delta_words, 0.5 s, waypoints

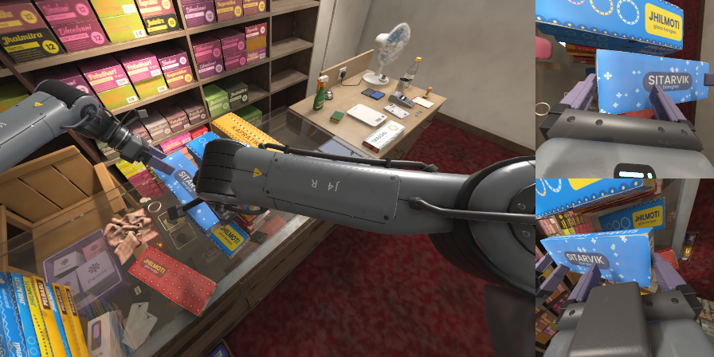R -144 462 288, -31 89 32, 63 45 -63, 94. L -323 468 448, 59 81 7, 53 -32 -79, 94. Base. Camera 794, 0 77 64, 100 0 0

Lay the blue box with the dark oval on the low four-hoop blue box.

R right 1 down 121 away 21 tipaway 1 ccw 3 tipleft 1 L left 3 down 123 away 8 ccw 3 tipright 1 B500500500
